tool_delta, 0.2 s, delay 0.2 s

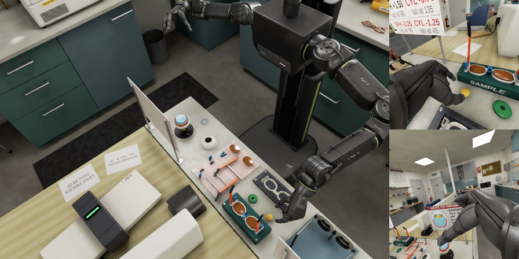R -148 663 1008, 23 42 -88, -82 -39 -40, 81, tips 13 -10 103, 18 89 104, 3 90 105, -11 90 102, -24 88 86. L 155 969 360, -55 83 9, 15 0 99, 23, tips 13 -15 104, 13 -64 105, 5 -36 62, -8 -34 56, -17 -33 50. Base. Camera 1021, -10 79 60, 99 13 0

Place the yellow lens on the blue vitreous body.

R500500500 L504500522t500500500i500500500m500500500r500500500l500500499 B500500500
